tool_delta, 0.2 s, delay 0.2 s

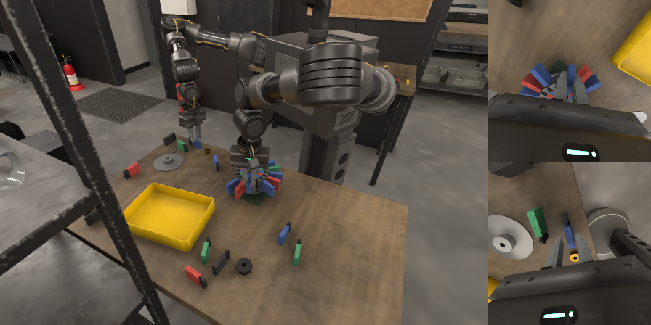R -219 590 970, -1 100 0, 60 0 80, 25. L 10 533 610, 0 100 0, -99 0 11, 11. Base. Camera 641, -1 60 80, 100 1 0

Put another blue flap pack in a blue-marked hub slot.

R500500523500500500475 L500500530500500500489 B500500500
